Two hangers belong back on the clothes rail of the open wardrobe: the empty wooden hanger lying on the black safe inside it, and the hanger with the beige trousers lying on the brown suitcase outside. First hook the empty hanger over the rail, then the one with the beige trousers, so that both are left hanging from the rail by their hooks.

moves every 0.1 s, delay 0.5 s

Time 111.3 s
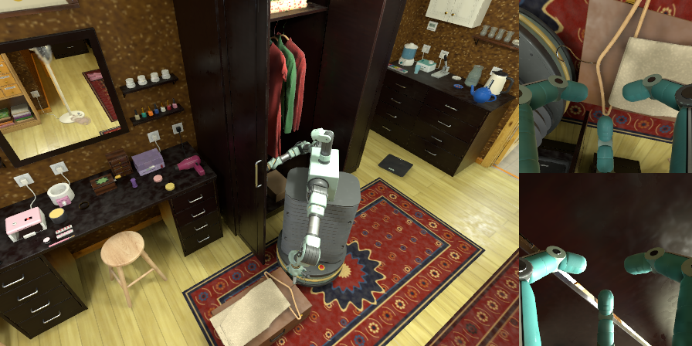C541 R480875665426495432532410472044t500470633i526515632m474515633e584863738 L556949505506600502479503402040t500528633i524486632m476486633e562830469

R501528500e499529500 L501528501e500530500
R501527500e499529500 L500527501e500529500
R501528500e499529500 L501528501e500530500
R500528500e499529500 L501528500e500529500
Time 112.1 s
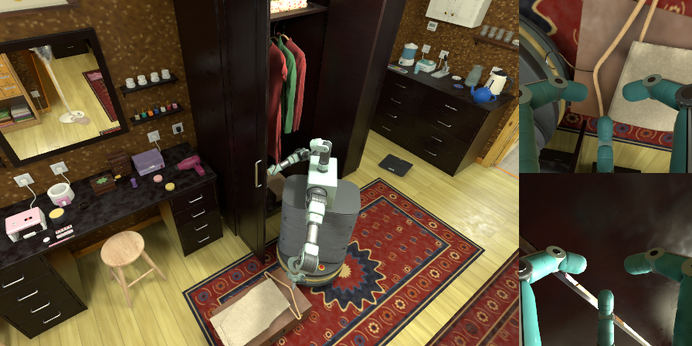C541 R480892665426495432532410472044t500470633i526515632m474515633e584881738 L556967505506600502479503402040t500528633i524486632m476486633e562848469

R501527501e500529500 L501528500e500529500
R501528500e500529500 L501528500e499529500
R501526500e499528501 L501526500e500527500
R501522500e499526502 L500521500e500523499
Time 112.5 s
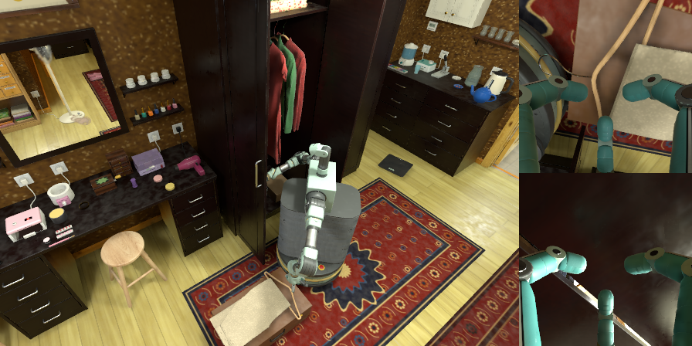C541 R480901665426495432532410472044t500470633i526515632m474515633e584889738 L556975505506600502479503402040t500528633i524486632m476486633e562856469

R500515500e499520502 L500515500e501517499
Re499513501 L500509500
R500503500
hold
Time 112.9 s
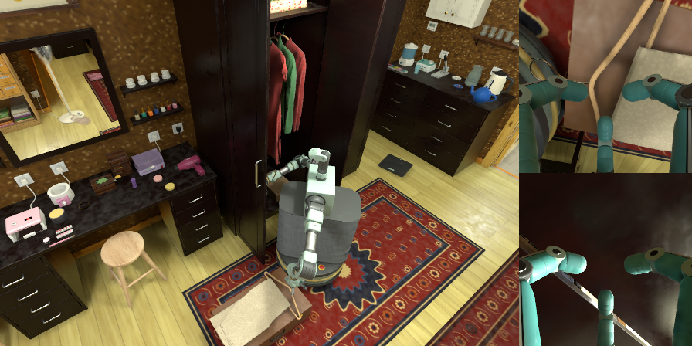C541 R480909665427495432532410472044t500470633i526515632m474515633e584898738 L556983505506600502479503402040t500528633i524486632m476486633e562865469

hold
hold
hold
R501500502500502499500
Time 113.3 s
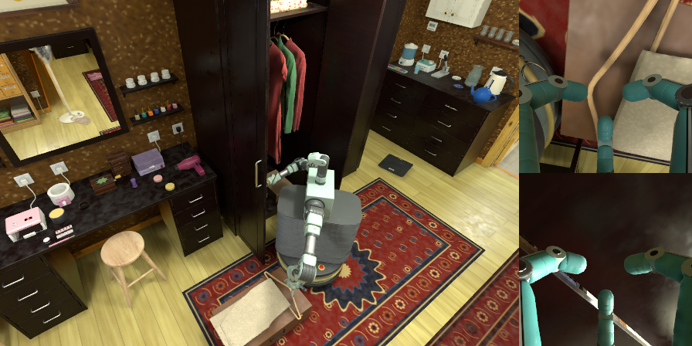C541 R480916665426495432532409472044t500470633i526515632m474515633e584905738 L556990506506600502479503402040t500528633i524486632m476486633e563871469

R500502504500503499500t500498501
R499505509501508497500t500501500i497498499m503498498 L501501500
R498509514501512495500i500500501m500499500 L500502500
R497513522501518492500i497498499m504498498 L500503500
R496518529501523489500t500504498i495497498m505497498 L500504500
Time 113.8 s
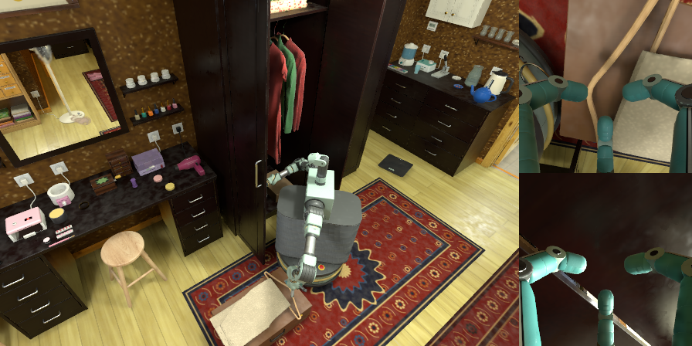C541 R480916665426495432532410472044t500470633i526515632m474515633e584906738 L556991505505600502479503402040t500528633i524486632m476486633e563872469

R495521536501527486500i496498498m504498498 L500506501
R494524541501529483500t500501499i499500500m500500501 L501507501
R493525546501529480500t500499501i503502502m497502502 L500508501
R492525550500529478500t500499501 L500508500
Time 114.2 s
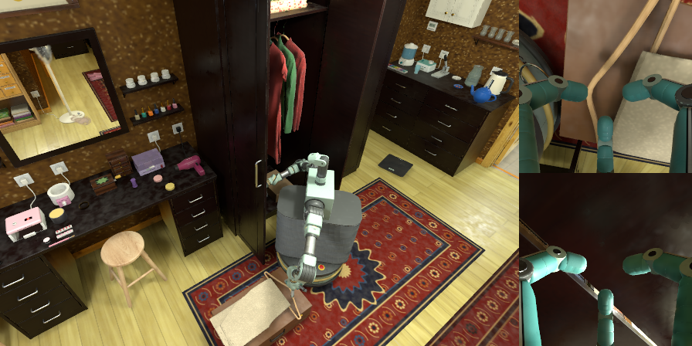C541 R479918668421498439527409469042t500470633i525514632m475514632e586908737 L556991505506600502479503402040t500528633i524486632m476486633e563872469

R492525553499528476500t500500501i502501501m498501501 L500508500
R492525555498527474500t500501500i499500500m501500500 L500508500
R491524556498526472500i499500500m501500500 L501507500
R490523557497524470500t500501500 L500508500
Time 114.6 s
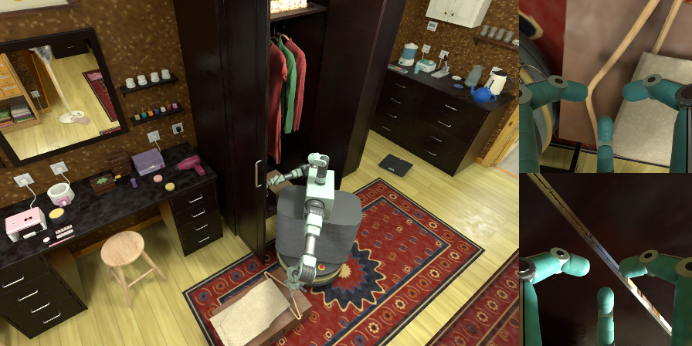C541 R477925679408511462504407464035t500473631i521512631m479512631e594916732 L556993505506600502479503402040t500528633i524486632m476486633e562874469

R490522556497521469500t500503500i497498499m503498499 L500508500
R491521556496519468500t500500501i500499500m500499500 L500508500500500501500
R492519554496516467500t500502499i497497498m503497498 L500507500
R492518552496514467500t500499500i501500500m499500500 L501507500
